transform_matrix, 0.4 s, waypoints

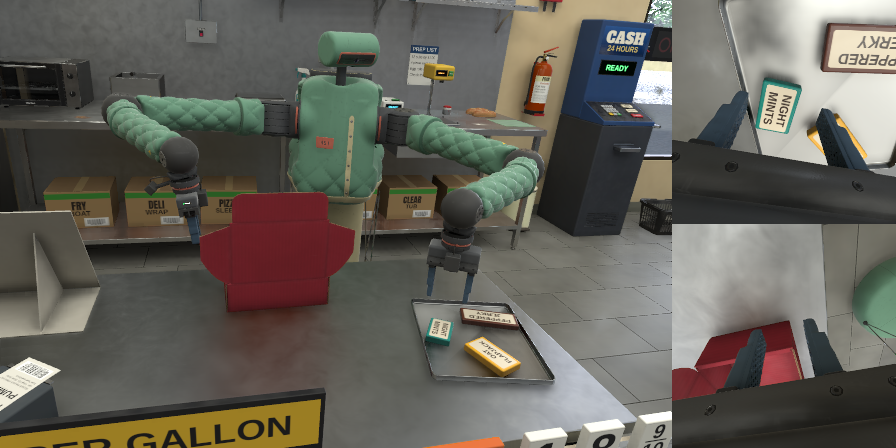R 802 -342 935, -4 13 -99, -97 -26 0, 40. L 944 277 893, 1 0 -100, 30 95 0, 70. Base. Camera 1923 1 1445, -93 1 -38, -2 100 6
right matrix: 0.254 -0.966 -0.036 0.802 -0.957 -0.257 0.134 -0.342 -0.139 0.001 -0.990 0.935; gripper: 0.040
left matrix: -0.952 0.305 0.009 0.944 0.305 0.952 0.001 0.277 -0.008 0.004 -1.000 0.893; gripper: 0.070
base: 0.000 0.000 0.000

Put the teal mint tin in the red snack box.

right matrix: 0.254 -0.967 -0.037 0.802 -0.957 -0.256 0.134 -0.341 -0.139 0.001 -0.990 0.935
left matrix: -0.952 0.305 0.008 0.959 0.305 0.952 0.001 0.271 -0.007 0.004 -1.000 0.818
